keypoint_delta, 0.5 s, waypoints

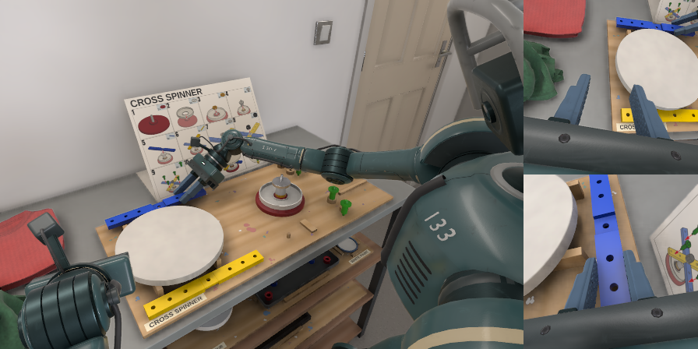R -206 545 728, -67 57 -48, -58 0 81, 30. L -243 399 336, -35 58 73, 90 0 43, 47. Base. Camera 588, 2 54 84, 100 -3 0

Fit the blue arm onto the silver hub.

R530410511483500522517500474 L499499501 B500500500
